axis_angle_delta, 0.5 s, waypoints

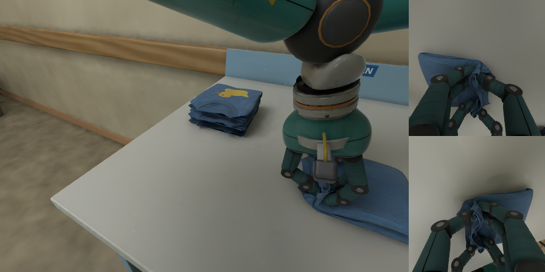R 501 -127 821, -17 -26 -95, -24 -92 30, 0, tips 0 -6 141, 12 10 144, -12 9 145. L 415 -105 820, 4 -30 -95, 23 93 -28, 0, tips 0 6 141, 12 -10 145, -12 -10 145. Base. Head 14 35. Camera 193 22 1054, 79 20 -58, 25 -97 0

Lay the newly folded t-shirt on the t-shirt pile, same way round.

right position: -0.1 -0.3 1.4; thumb: 0.0 2.0 -1.2; index: 0.0 -1.8 -0.9; middle: 0.0 -1.9 -0.9
left position: -0.1 -0.3 1.5; rotation: 0.91 -0.37 -0.18 0.2; thumb: 0.0 -2.0 -1.2; index: 0.0 1.9 -0.9; middle: 0.0 2.0 -1.0
base: 0.0 0.0 0.0
